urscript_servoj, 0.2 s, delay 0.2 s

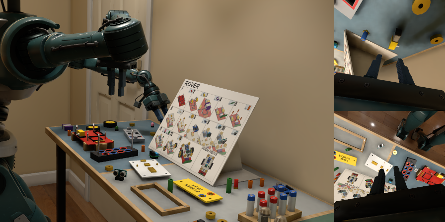R joints 110 66 -88 140 -70 96 37, 282 -221 262, 1 1 -100, -62 79 0, 22. L joints 76 26 -92 63 -74 45 -39, 623 60 78, 25 -57 -79, 91 41 -1, 37. Torso joints 406. Base. Camera -204 -1395 471, 48 85 -20, 87 -48 5
servoj([1.9176, 1.1576, -1.5418, 2.4417, -1.2190, 1.6729, 0.6389]) # right
rq_move(204) # right
servoj([1.3299, 0.4451, -1.6090, 1.0984, -1.2834, 0.7829, -0.6862]) # left
rq_move(170) # left
set_torso([0.406])
set_base([0.000, 0.000, 0.0000])

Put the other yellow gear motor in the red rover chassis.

servoj([1.8887, 1.5791, -1.5196, 2.3579, -1.3036, 1.8214, 0.4281]) # right
servoj([1.2931, 0.4217, -1.6054, 1.0529, -1.2855, 0.7547, -0.7217]) # left
